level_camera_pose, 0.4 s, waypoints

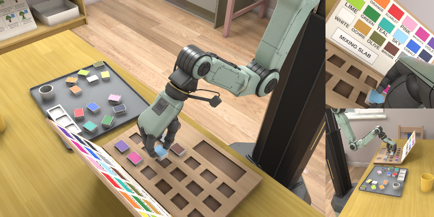R -6 673 553, -1 100 0, -79 0 -61, 13, tips 19 33 149, 21 77 150, 8 53 78, -13 51 70. Base. Camera 1607, 0 68 73, 100 0 0
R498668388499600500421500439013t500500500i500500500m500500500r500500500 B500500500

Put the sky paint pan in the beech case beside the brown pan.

R502671386500600500424500436000t500506499i500494498
